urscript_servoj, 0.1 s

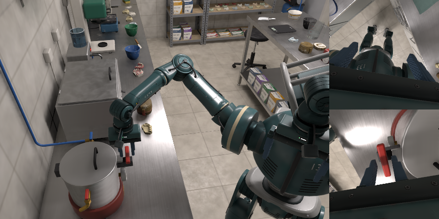R joints 11 123 -18 97 -59 82 -49, 334 -531 1168, 0 -1 -100, 71 -70 0, 33. L joints 156 8 -102 74 -26 106 -111, 288 -11 1421, 0 0 -100, 0 -100 0, 110. Torso joints 469. Camera 802 -14 1931, -63 -46 -63, -58 81 -1
servoj([0.1949, 2.1460, -0.3198, 1.6924, -1.0221, 1.4297, -0.8585]) # right
rq_move(179) # right
servoj([2.7293, 0.1316, -1.7834, 1.2879, -0.4486, 1.8568, -1.9396]) # left
rq_move(0) # left
set_torso([0.469])

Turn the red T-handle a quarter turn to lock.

servoj([0.1955, 2.1384, -0.3314, 1.7035, -1.0326, 1.4135, -0.8511]) # right
rq_move(233) # right
servoj([2.7294, 0.1325, -1.7835, 1.2890, -0.4490, 1.8563, -1.9397]) # left
